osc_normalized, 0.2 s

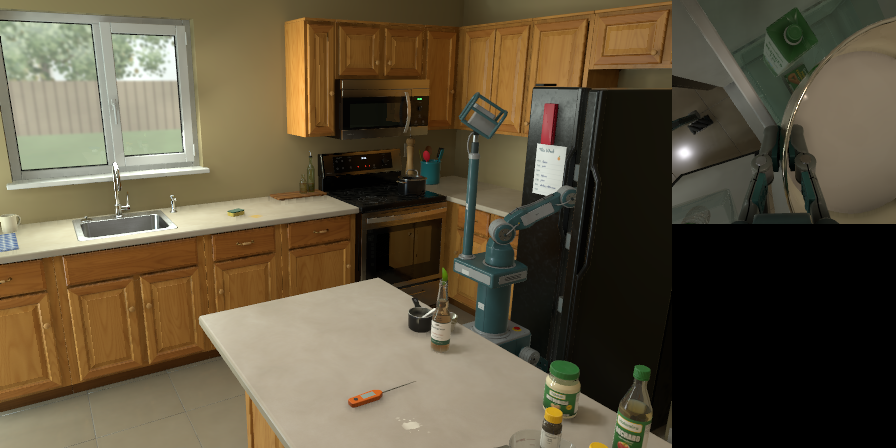R 667 -293 1005, 34 28 -90, 86 -47 18, 5. Base. Camera -1977 -1838 1762, 47 84 -27, 87 -49 0

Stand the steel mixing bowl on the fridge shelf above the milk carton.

[0.012, -0.007, -0.023, 0.000, 0.000, 0.000, 1.00, 0.000, 0.000, 0.000]
